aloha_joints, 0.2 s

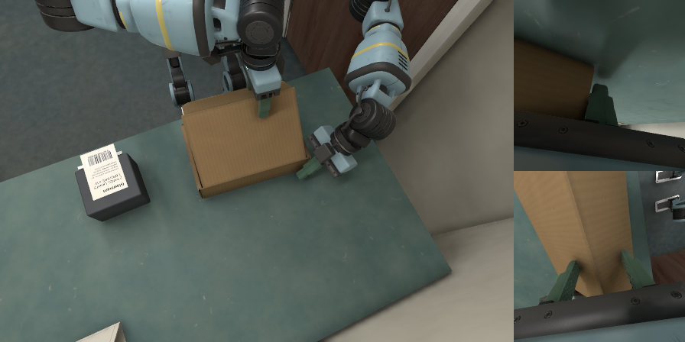R joints 145 1 -98 71 -71 89 -22, 545 45 168, 6 1 -100, -100 0 -6, 64. L joints 120 26 -93 56 -56 60 -60, 697 119 29, 13 -63 -77, 98 20 -1, 0. Torso joints 310. Base. Camera 883 -95 738, -30 14 -94, 31 95 5
[2.086, 0.462, -1.625, 0.973, -0.981, 1.054, -1.042, 0.00, 2.527, 0.026, -1.706, 1.238, -1.235, 1.552, -0.380, 0.58, 0.310, 0.000, 0.000, 0.000]

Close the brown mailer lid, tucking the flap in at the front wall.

[2.086, 0.460, -1.625, 0.969, -0.980, 1.055, -1.043, 0.00, 2.537, 0.060, -1.751, 1.387, -1.352, 1.438, -0.273, 0.58, 0.310, 0.000, 0.000, 0.000]
